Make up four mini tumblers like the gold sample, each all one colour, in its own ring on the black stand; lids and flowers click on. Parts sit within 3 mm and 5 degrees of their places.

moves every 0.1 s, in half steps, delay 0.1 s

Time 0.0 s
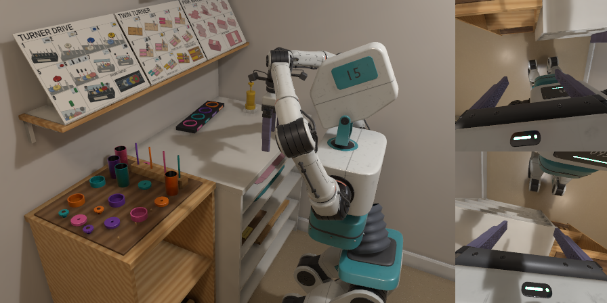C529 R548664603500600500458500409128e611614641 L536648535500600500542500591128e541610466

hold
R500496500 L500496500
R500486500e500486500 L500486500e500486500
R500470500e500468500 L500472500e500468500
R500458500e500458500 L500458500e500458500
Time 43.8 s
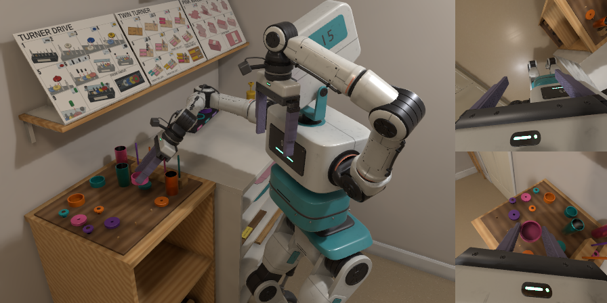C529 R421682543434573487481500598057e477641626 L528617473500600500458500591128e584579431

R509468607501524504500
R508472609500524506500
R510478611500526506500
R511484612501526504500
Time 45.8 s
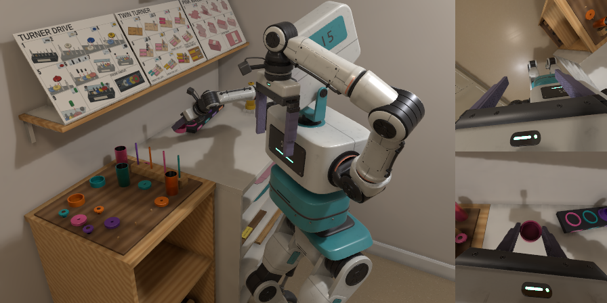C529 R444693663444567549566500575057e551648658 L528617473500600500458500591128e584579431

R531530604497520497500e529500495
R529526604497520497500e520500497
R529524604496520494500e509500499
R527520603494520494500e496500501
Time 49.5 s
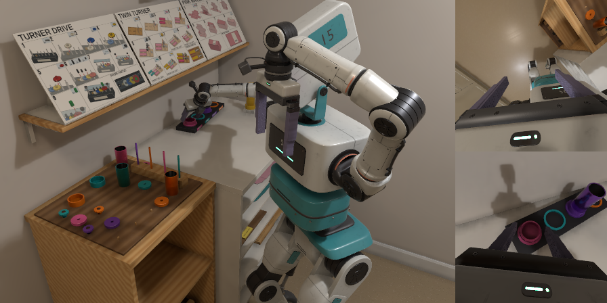C529 R449705715465576555584500554076e546648658 L528617472500600500458500591128e584579431

R494474456512488508500e537504496
R488484438517482512500e542512494
R479488421518476515500e539516492
R471486409517474517500e532516492
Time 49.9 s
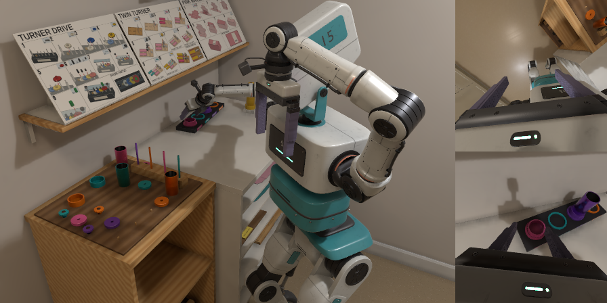C529 R447700703453567558578500563076e554650657 L528617473500600500458500591128e584579431

R466484403517476517500e521514495
R463480400516476516500e514516496
R461476399514476515500e499518497
R461474399512478515492e487516500
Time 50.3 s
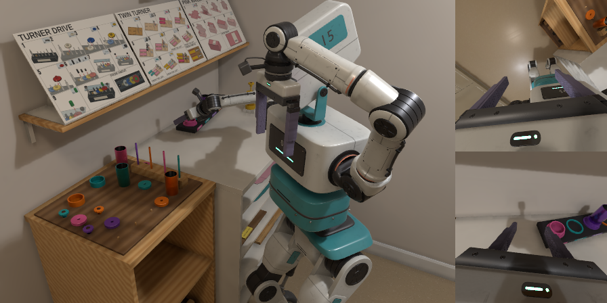C529 R440696681435552555565500576076e557653656 L528617472500600500458500591128e584579431

R461474399510482514500e478516503
R461474399507484511500e468512506
R461472399505484510500e456506506
R463472400506484508500e447498507
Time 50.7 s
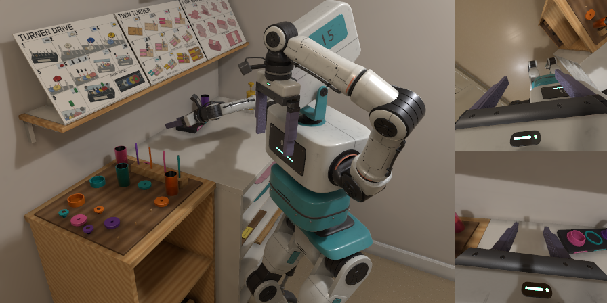C529 R431690659423542549554500584068e550656657 L528617473500600500458500591128e584579431

R463472400506486508500e436494507
R463474400504488508500e425494503
R464474398502488505500e416494498
R466474399501488504500
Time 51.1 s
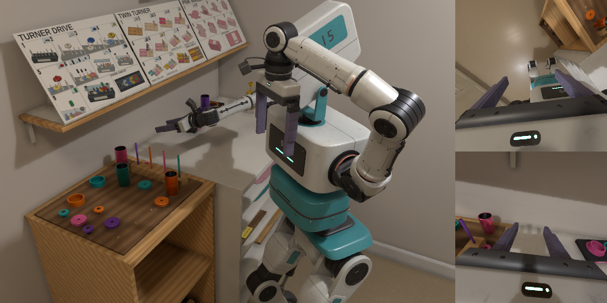C529 R423683636416535542545500589068e533654658 L528617473500600500458500591128e584579431

R468478398501488503500
R468480398501488503500
R471484396499488502500
R471488395500488500500
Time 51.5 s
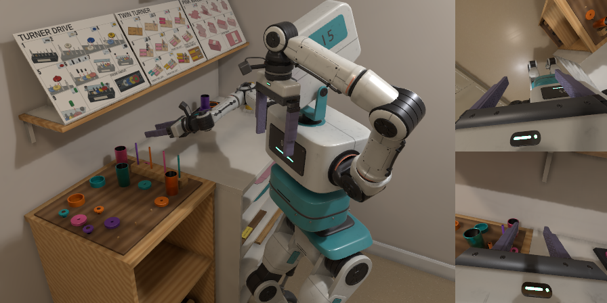C529 R416679613412533534536500593068e512649653 L528617472500600500458500591128e584579431

R473490395500488500500
R476494394500488500500
R478500393500488500500e414466438
R480506393500488500500e418470431
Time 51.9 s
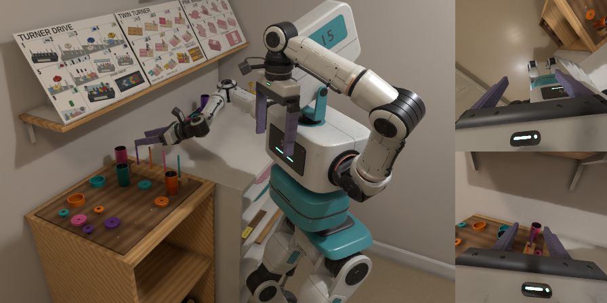C529 R411677593410533527529500596068e496644645 L528617472500600500458500591128e584579431

R483510392499488497500
R485516391499490497500
R487518394500490500500
R488524394500490500500
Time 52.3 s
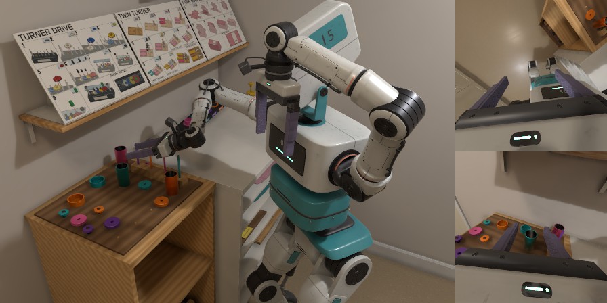C529 R407679565408533519520500598068e475638623 L528617473500600500458500591128e584579431

R492528395498490499500e453498411
R494530396500490500500
R494534396500490500500
R495538399500492500500
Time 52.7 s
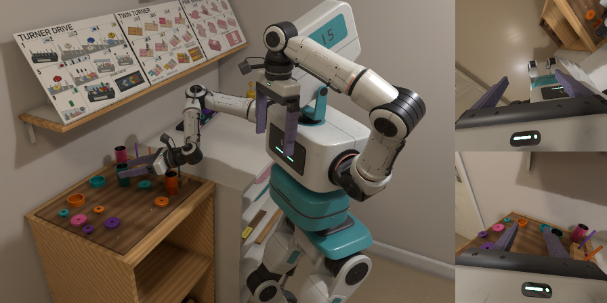C529 R405686542407533513514500599068e466640602 L528617472500600500458500591128e584579431

R497542401499492502500
R495546405499492502500
R493552419499494502500
R490554433499494502500
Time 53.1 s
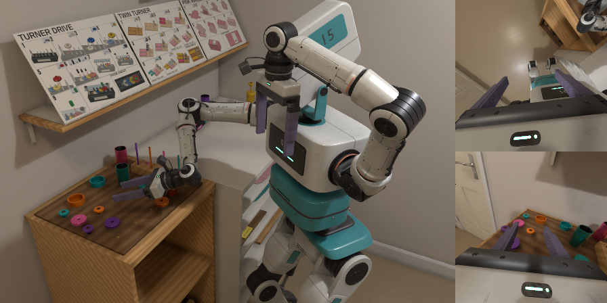C529 R404696521406532509509500600068e463647583 L528617472500600500458500591128e584579431

R489548458
R490538480e502516471
R490524492
R493512495500498500500
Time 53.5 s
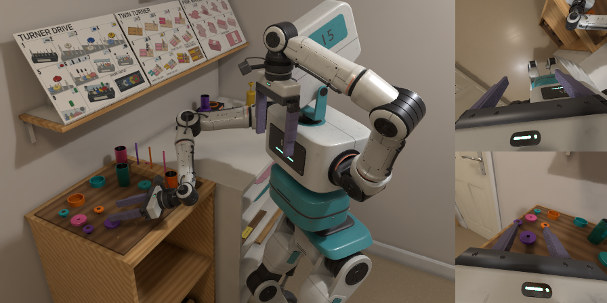C529 R402705512405531507507500600068e463652575 L528617472500600500458500591128e584579431

hold
R499502502
hold
hold
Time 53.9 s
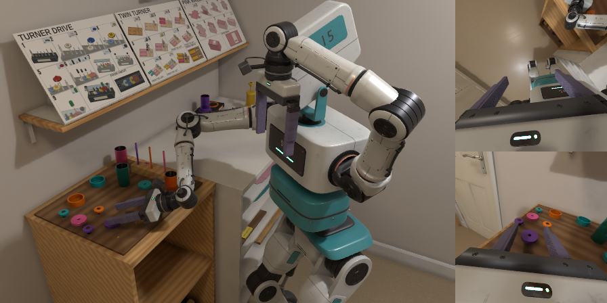C529 R401706512405531506507500600068e463652575 L528617473500600500458500591128e584579431

R496510501
R489520500
R487526500
R489526500
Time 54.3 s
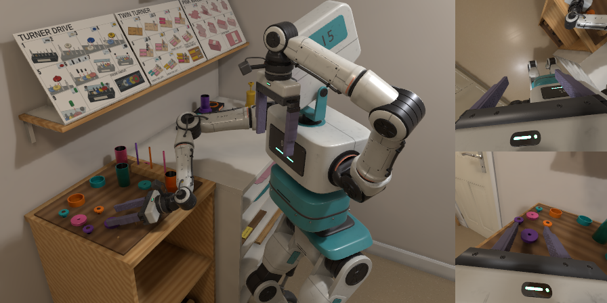C529 R400709512405531506507500600068e463654575 L528617472500600500458500591128e584579431

R494522500
R498514499
R500506500
hold
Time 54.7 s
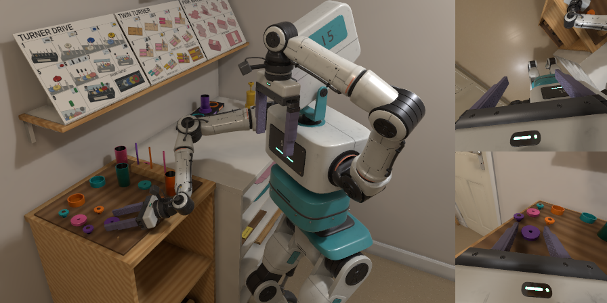C529 R399713512405531506507500600068e464656574 L528617472500600500458500591128e584579431

R499502502500500500471
hold
R500500500
hold
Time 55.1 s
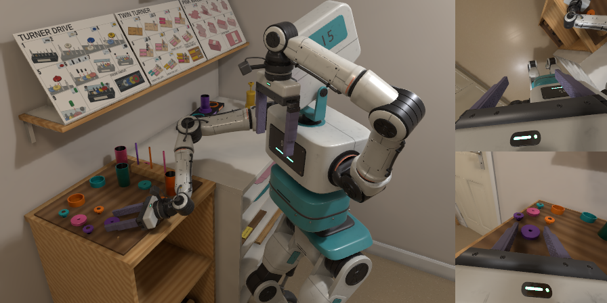C529 R399714513405531506507500600068e464656574 L528617472500600500458500591128e584579431

hold
hold
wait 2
R500480500
R501460504
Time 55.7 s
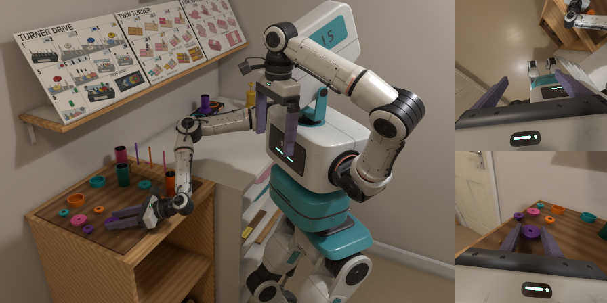C529 R399713512405531506507500600051e463655574 L528617472500600500458500591128e584579431

R503444520501502498500
R507438541499502496500
R510438563500504494500
R514442581500506494500
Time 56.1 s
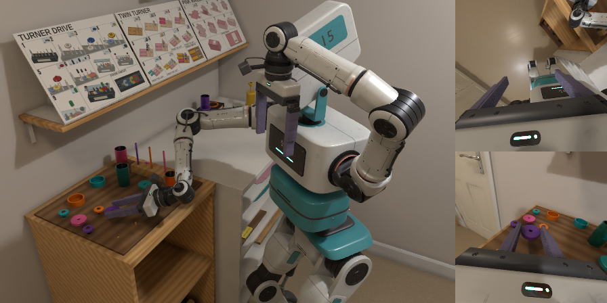C529 R400701519406534507508500600051e463647585 L528617472500600500458500591128e584579431

R517448591498506493500e512458585
R517456595498508493500
R519462598500508494500
R520464600500508494500
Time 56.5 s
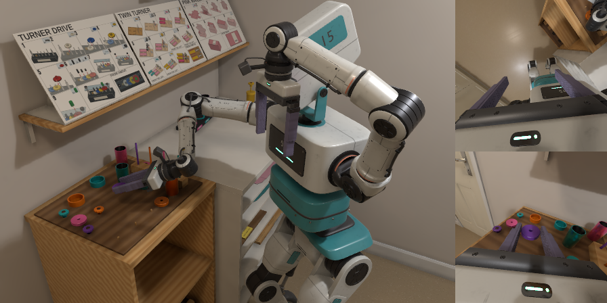C529 R404690539408539511512501599051e467640606 L528617472500600500458500591128e584579432

R520466600500508494500
R520468600500510494500
R519470602499510496500
R521470603499510496500
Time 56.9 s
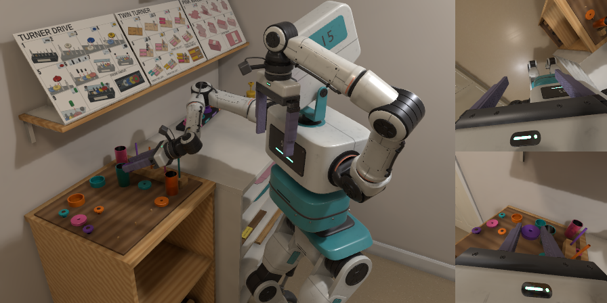C529 R408683558411542515517500599051e474638621 L528617473500600500458500591128e584579432

R521470603501512498500
R521472603501514498500
R523474603501514498500
R523474603500516500500
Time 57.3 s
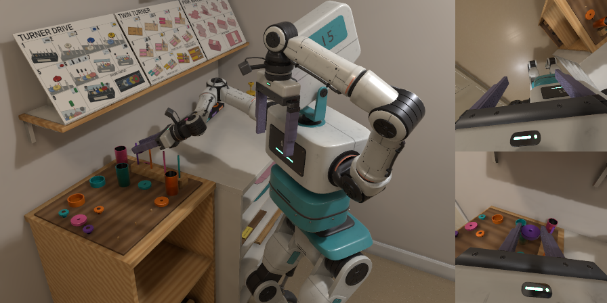C529 R413676584414545523526500597051e493642643 L528617472500600500458500591128e584579432

R525474604500518500500
R527476605500520500500
R529476604502522501500
R529476605501524503500
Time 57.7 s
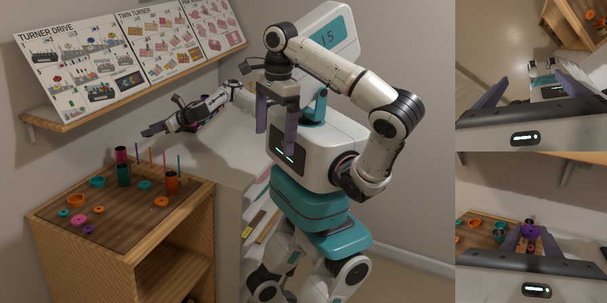C529 R419670607418545534539500592051e509648652 L528617472500600500458500591128e584579432

R532478607503528503500
R534480607503532503500e546524514
R537484606504534506500e541524510
R539488607506536506500e534522506
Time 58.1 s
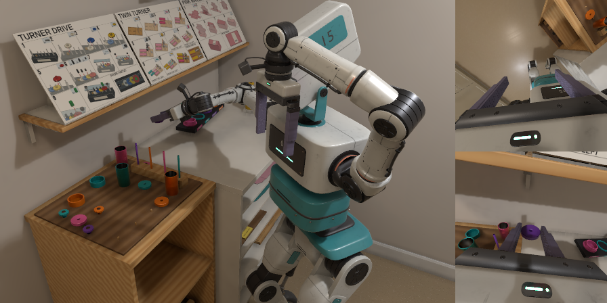C529 R426665631426543552557500582051e521653656 L528617473500600500458500591128e584579431

R539492605508536507500e532514505
R540494603507536509500e534508506
R542500604510534508500e538510505
R542504604512532508500e541512504
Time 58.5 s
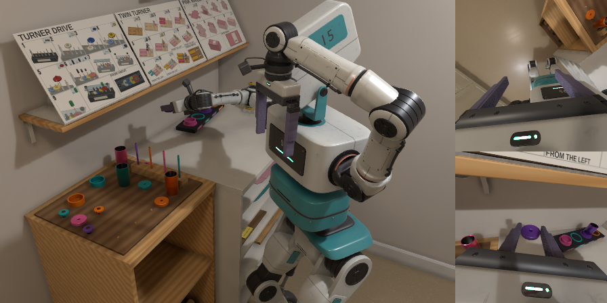C529 R434664652439536570575500566051e527655657 L528617472500600500458500591128e584579431

R542510604512530508500e542510502
R543514602513526507500e544508501
R541516599513522507500e548504502
R539520599511520506500e549508500
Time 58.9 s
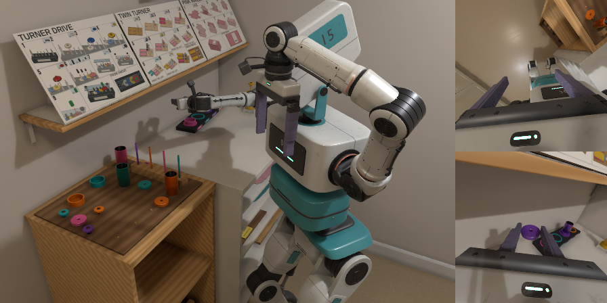C529 R444667678456525586589500545051e539658658 L528617472500600500458500591128e584579431

R538522598509516503500e546510497
R538524598508512503500
R536524597508510503500
R534524597506508502500e540504495
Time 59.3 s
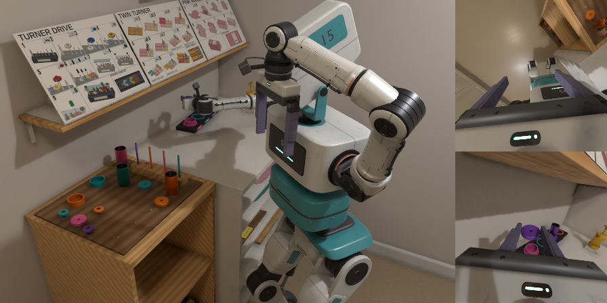C529 R452672700466518592594500534051e549659657 L528617472500600500458500591128e584579431

R532524596502506501500e532506494
R529524597498504499500e527504495
R527524598496502499500e520500497
R527522598494502498500e509498499
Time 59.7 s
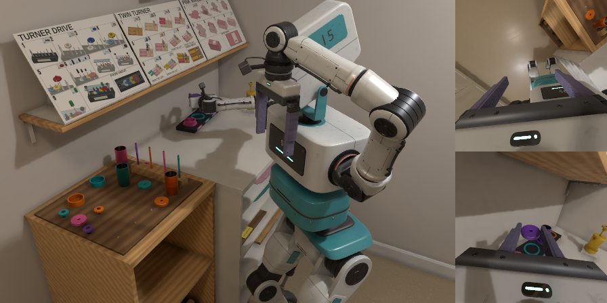C529 R459677722471516594595500530051e554660656 L528617472500600500458500591128e584579431

R524520600490502499500e504498499
R520520598488500498500e495492502
R517518591489500496500e488486504
R514514579489500496500e481484506
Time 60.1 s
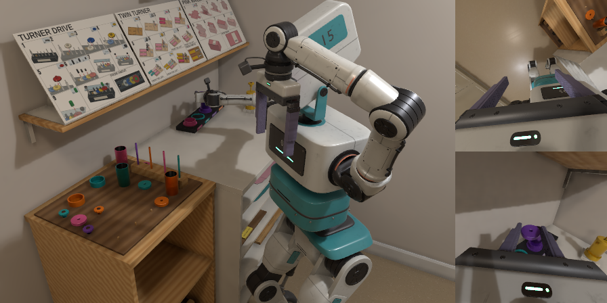C529 R465682744473523593596500528051e553658656 L528617473500600500458500591128e584579431

R508508560490500499500e479488505
R505506540492500499500e484492503
R500504523e489498500
R500502513498500499500
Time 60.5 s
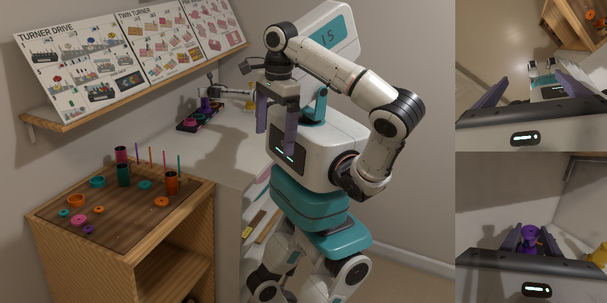C529 R467684757473530592596500528051e550656657 L528617473500600500458500591128e584579431

R500500506498500499500
hold
hold
hold
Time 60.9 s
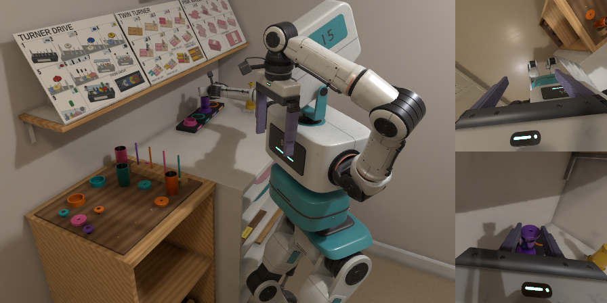C529 R467684758473531591596500528051e549656657 L528617472500600500458500591128e584579431

hold
R498500499
hold
R499500497
hold
R500500500
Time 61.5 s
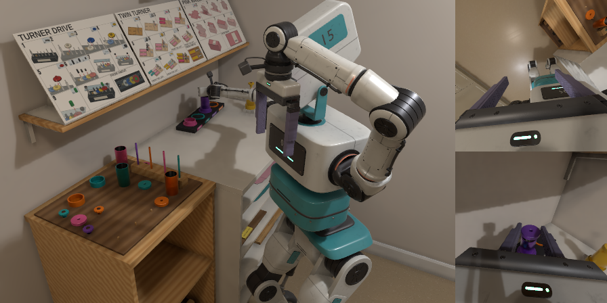C529 R467684758473531591596500528051e549656657 L528617472500600500458500591128e584579431

hold
R499502502
R497506509
R494512517
R497518514
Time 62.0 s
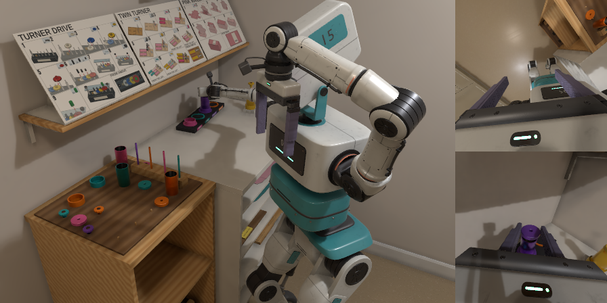C529 R466685759473531591596500528051e548656657 L528617472500600500458500591128e584579431

R498520506
R499518502
R500518500
R500516500
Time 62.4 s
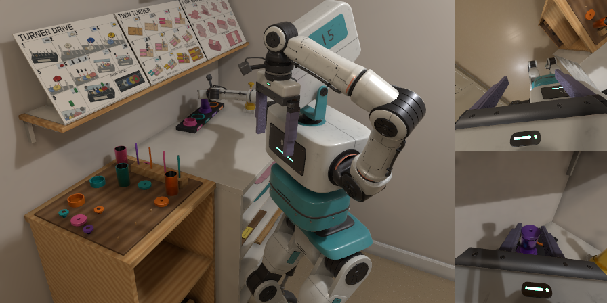C529 R466689760473531591596500528051e546657657 L528617472500600500458500591128e584579431

R500516500
R502516501
hold
R501506503
